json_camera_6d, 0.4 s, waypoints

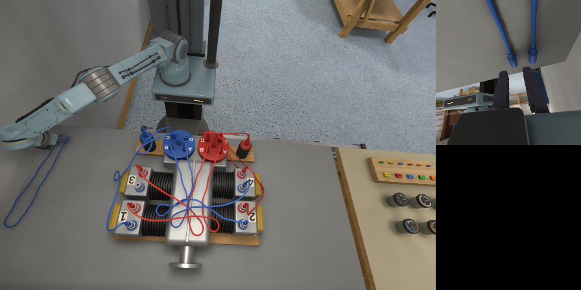R -669 -25 886, 1 3 100, -97 -25 2, 21. Base. Camera 883, 10 -46 -88
{"arm": {"position": [-0.669, -0.025, 0.886], "rotation": [-0.251, 0.968, -0.022, -0.968, -0.251, 0.015], "gripper": 0.021}, "base": [0.000, 0.000, 0.000]}

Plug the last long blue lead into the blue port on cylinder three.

{"arm": {"position": [-0.669, -0.019, 0.921], "rotation": [-0.214, 0.970, 0.118, -0.976, -0.216, 0.000], "gripper": 0.021}, "base": [0.000, 0.000, 0.000]}
